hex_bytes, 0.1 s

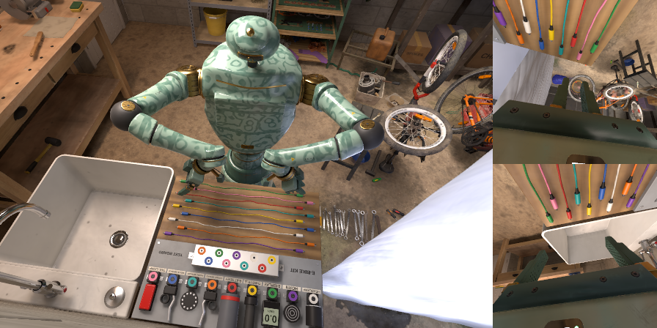R -211 853 491, -60 80 4, -7 0 -100, 110. L 234 851 457, 59 81 -4, 6 0 100, 23. Base. Camera 997, 2 83 55, 100 -3 0

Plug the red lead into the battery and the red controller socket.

800800800800800800000800800800800800800CA58638367E1
